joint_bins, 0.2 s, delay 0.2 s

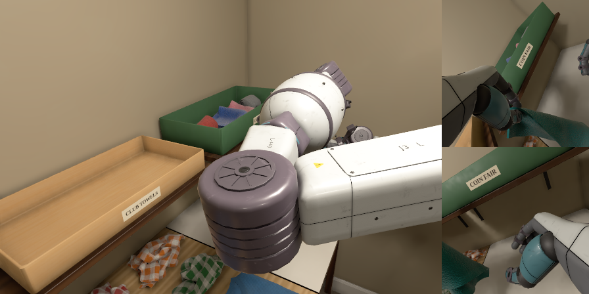R joints 2 14 6 121 52 -59 33, 569 -151 990, 20 83 -52, 98 -21 5, 43, tips 21 27 153, 30 90 155, 6 90 154. L joints 83 46 -78 134 33 -84 51, 585 64 1183, 36 19 -91, -84 49 -23, 1, tips 22 -48 152, 30 -70 154, 5 -69 153. Torso joints 569. Base. Camera 200 773 1518, 57 -71 -41, -79 -61 -5

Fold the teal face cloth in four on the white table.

128 128 128 128 128 128 128 92 128 128 128 128 128 128 128 128 128 130 136 127 127 139 151 110 0 128 128 128 128 128 128 128 128 128 128 128 128 128
